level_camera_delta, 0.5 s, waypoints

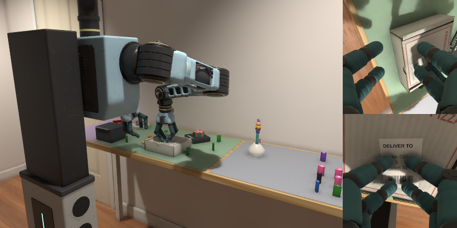R -27 381 1147, 2 100 8, 94 1 -33, 12, tips 19 -15 131, 19 13 130, -19 10 129, -19 -11 129. L -149 334 1129, 35 87 35, 61 -50 62, 39, tips 18 28 132, 19 -28 131, -19 -28 131, -19 28 131. Base. Camera 1245, 0 22 97, 100 1 0

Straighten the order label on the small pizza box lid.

R507483511500505500506t500498501i500505501m500515504r500489503 L502501500500500500505t500503499i500498500m500498500r500503500
